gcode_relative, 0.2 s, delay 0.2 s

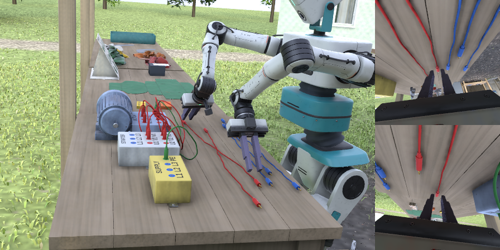R 444 -337 863, 2 -72 -69, 100 3 0, 23. L 417 251 863, 9 71 -69, -99 12 0, 22. Base. Camera 1062 1375 1369, -33 -90 -29, -94 32 7

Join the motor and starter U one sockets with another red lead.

T1 G91 G1 X-0.2 Y-3.0 Z-6.9
T2 G91 G1 X1.1 Y2.6 Z-6.2
